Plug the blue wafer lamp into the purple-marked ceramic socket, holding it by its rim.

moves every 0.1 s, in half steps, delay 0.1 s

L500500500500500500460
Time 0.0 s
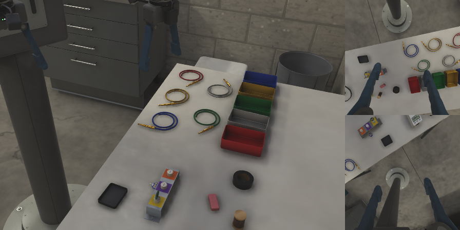C536 R412607430500600500435500424124e339553392 L495619478500600500565500576124e507545561

R497500497 L499506490497490500460
R491500492 L498514476493476501460
R483500486 L498526454487454503460
R475500480 L498538439481436503473
R468500475 L499550422474420501500
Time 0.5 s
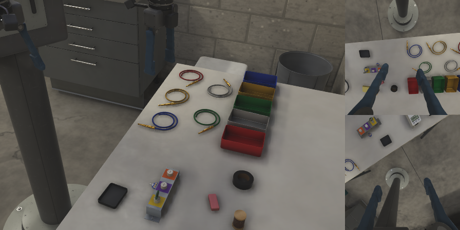C536 R410607428500600500435500424124e336553391 L495622472500600494547505588084e509547558

R465500472 L497560410470408496500
R461500470 L496568400468398490500
R461500467 L498576393467390486500
R461500467 L499584391467386480500
R464500470 L499590391469384476500
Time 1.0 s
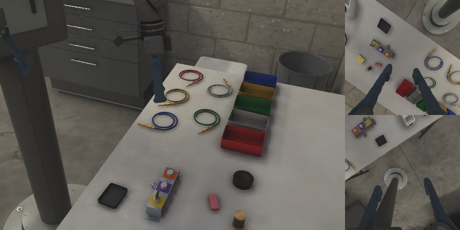C536 R402607421500600500435500424124e325554391 L496637452518596480477524594062e510554542

R468500475 L498594393474386472500
R473500478 L499594398477388470500
R481500484 L500590405483396467500
R489500491 L499584416488406468500
R495500497 L498572430494420471500
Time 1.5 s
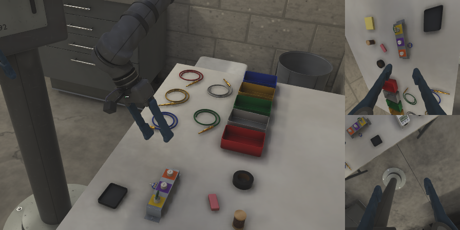C536 R397607417500600500435500424124e319555392 L496656431549587494425545549062e497565503

L497560444496436477500
L496542461497456484500
L497524479499476490500
hold
hold
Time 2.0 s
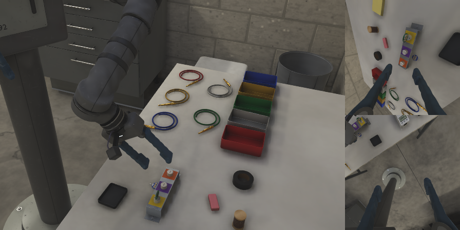C536 R397607417500600500435500424124e318555392 L496665423558581511419554523062e483575487

hold
hold
hold
L518530490500508500500
L531556481500514500500
L534568481
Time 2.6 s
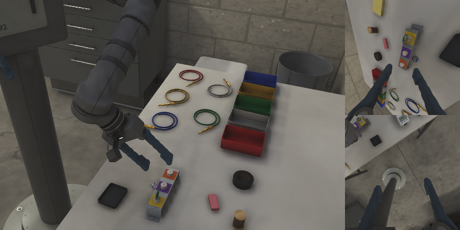C536 R397607417500600500435500424124e318555392 L498669422558581509420554526062e483577486

L525556486
L513536494
L509524495498502501500
L504518499
L502514499
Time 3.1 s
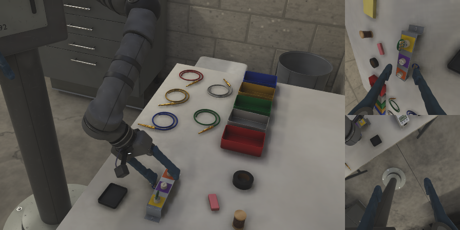C536 R397607417500600500435500424124e318555392 L501678420558581507421554528062e483584486

hold
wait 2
L497504503
L493504504
L484502506
L477502510
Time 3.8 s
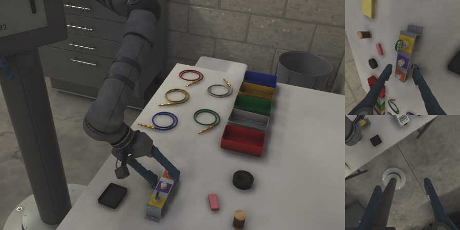C536 R397607417500600500435500424124e318555392 L501678420558581507421554528061e483584486

L471502512
L471502512
L477504510
L482500507
L488482505
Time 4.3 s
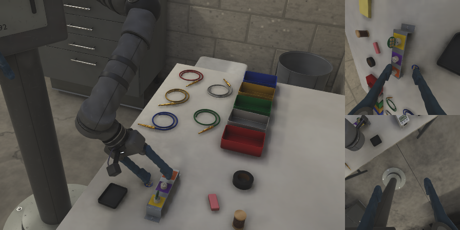C536 R397607417500600500435500424124e318555392 L495678422558581507421554528062e483583486

L494462502500498500460
L496454501494484505460
L491462502488466510460
L484472506480444517500
L478480505475426524500
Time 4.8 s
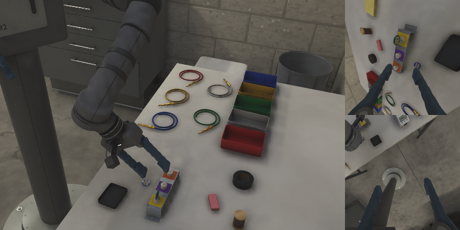C536 R397607417500600500435500424124e318555392 L493671423553584510415551512044e484579487

L475484508469412529475
L474488506465402533500
L474492504463396534500
L473498502463396534500
L476504500465400533500
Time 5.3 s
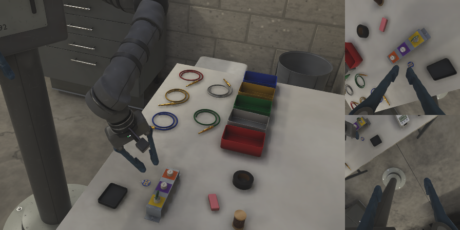C536 R397607417500600500435500424124e318555392 L488668424526595515419530449021e491584494

L476510500468408530500
L483514499472422526500
L486516499477440520500
L493512501486462512500
hold
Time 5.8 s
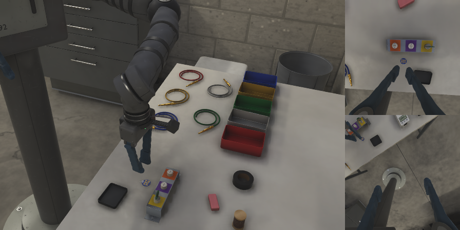C536 R397607417500600500435500424124e318555392 L484671424501600501462501407019e499594505

hold
hold
hold
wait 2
L506520498
L512538495e493530498
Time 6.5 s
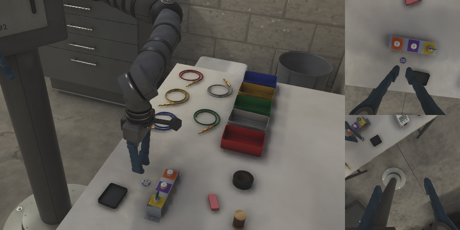C536 R397607417500600500435500424124e318555392 L484671424500600500465500406019e499594505

L516554494500502500500
L517556496
L513548497
L506538498
L502528499
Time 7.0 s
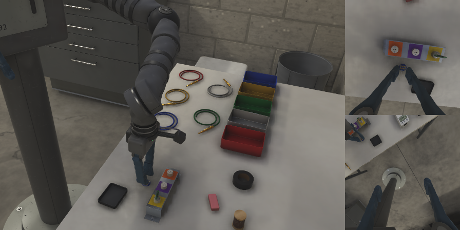C536 R397607417500600500435500424124e318555392 L487682423500600500464500407019e497601504

L500520500
L500512500
hold
L500502500
hold
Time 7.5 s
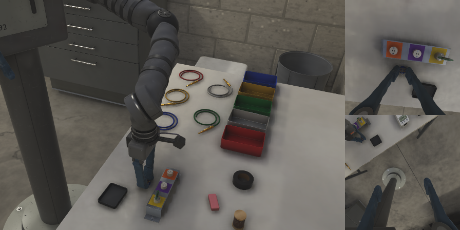C536 R397607417500600500435500424124e318555392 L487684423500600500464500407019e496603504

hold
L501504502
L500506500
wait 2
L491506505500490500500
L481504508500480500500
L469504513500468500500
L462504514501460502500
L458504515501454502500
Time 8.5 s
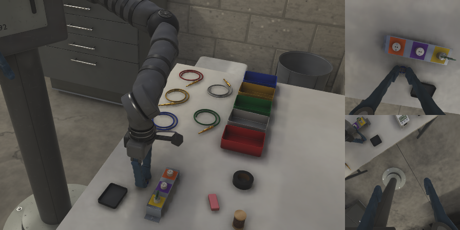C536 R397607417500600500435500424124e318555392 L484684424501600500475500403019e497604505

L455504518501450502500
L450506519500446500500
L449506520500444500500
L446504520500442500500
L446504520501442502500
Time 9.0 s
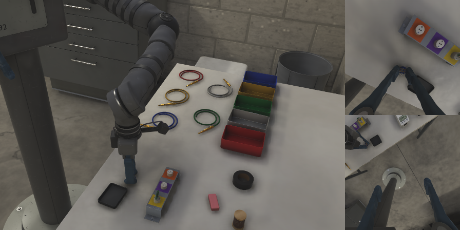C536 R397607417500600500435500424124e318555392 L473684428501600499517499401019e497608507

L446504520501442502500
L446506520501442502500
L447506519501444502500
L449506520501446502500
L453506519501450502500
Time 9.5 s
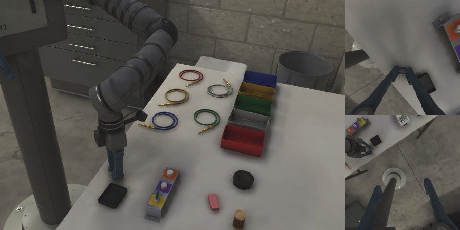C536 R397607417500600500435500424124e318555392 L463684431501600499552499415019e495612508

L456506516501454502500
L461506515501458502500
L468506512501466502500
L478506508501478502500
L488506505
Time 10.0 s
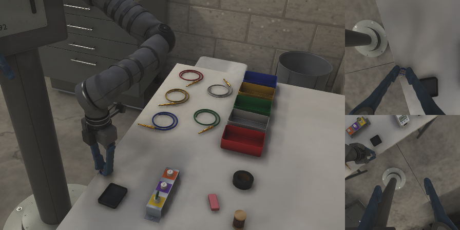C536 R397607417500600500435500424124e318555392 L455684434501600499576499435019e494616508

hold
hold
hold
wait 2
L495506504
L494506505
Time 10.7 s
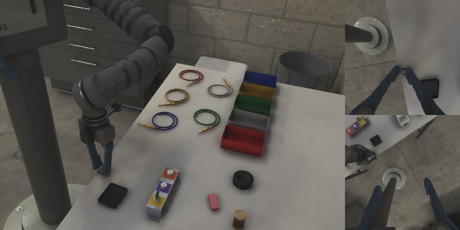C536 R397607417500600500435500424124e318555392 L454684434500600499578499438019e494617508

L494506505
L495504504
L497498503
L498492501500502503510
L499486498485506510500
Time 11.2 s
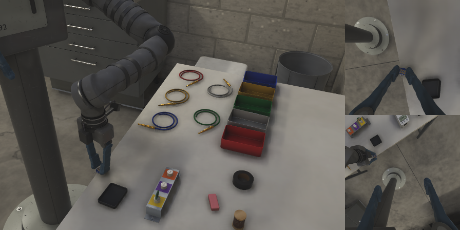C536 R397607417500600500435500424124e318555392 L453684435500600500578500437019e494617508

L498484494466512519500
L493488495447520527500
L492492494435524532500
L492494494431526536500
L492494494428526536500
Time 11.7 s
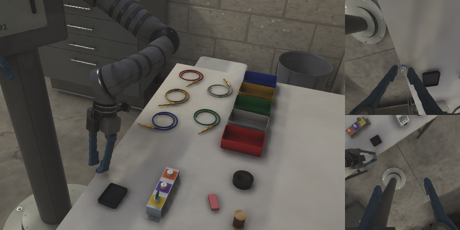C536 R397607417500600500435500424124e318555392 L452682434480592467570490429029e499628531

L493494495432524534500
L496494495439520531500
L500496497459512519500
hold
hold
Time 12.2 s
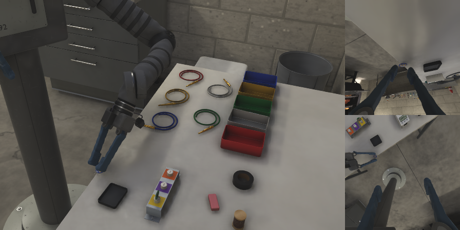C536 R397607417500600500435500424124e318555392 L451681433460569440564475427029e495639554

L500500497497500503500
L500500500
hold
hold
L499510498
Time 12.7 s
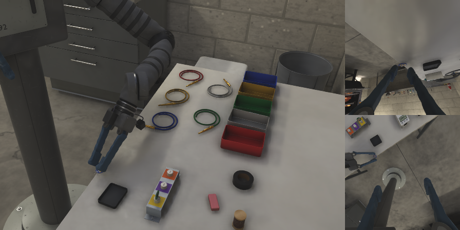C536 R397607417500600500435500424124e318555392 L451681433459568440564474428029e495639554

L499522498
L499528498
L499524498
L500516497
hold
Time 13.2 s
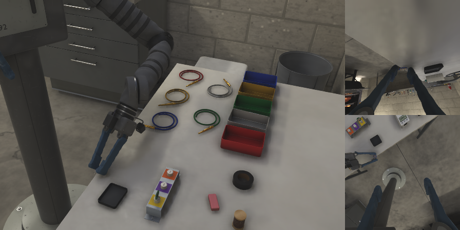C536 R397607417500600500435500424124e318555392 L451684433459568439564474428028e494640554

L499512498502500499494
hold
hold
hold
hold
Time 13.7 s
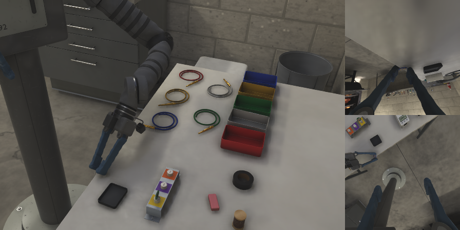C536 R397607417500600500435500424124e318555392 L451684432460568439564472428024e494641554

hold
L497508503
L497504503
L497498503
L497492503
hold
L500492500
hold
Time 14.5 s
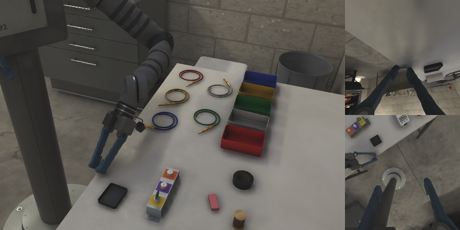C536 R397607417500600500435500424124e318555392 L451683433459568439564474428024e494640554

hold
hold
L500480500
L503460497
L518446490
L540448482500498500500
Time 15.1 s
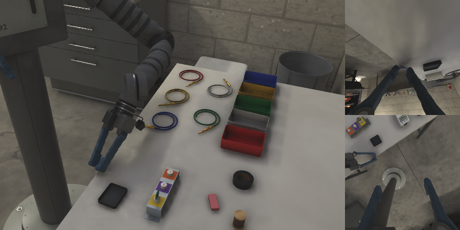C536 R397607417500600500435500424124e318555392 L451679433459568439564474428024e496638553

L566450470
L587454460501496502500
L603458451501496502500
L612464446500494500500
L618472444500494500500
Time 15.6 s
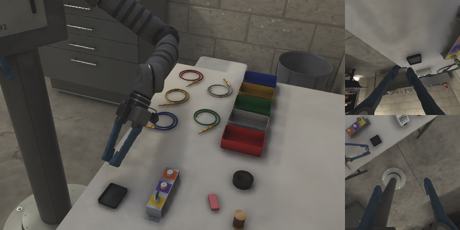C536 R397607417500600500435500424124e318555392 L467669425460569439565475429024e500632547

L619482445500494500500
L615494446500494500500
L606502451
L588514459499496498500
L571520469499496498500
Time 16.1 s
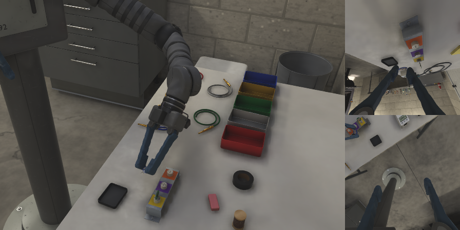C536 R397607417500600500435500424124e318555392 L491667415462568438568475431024e501626536

L544518481
hold
hold
hold
hold
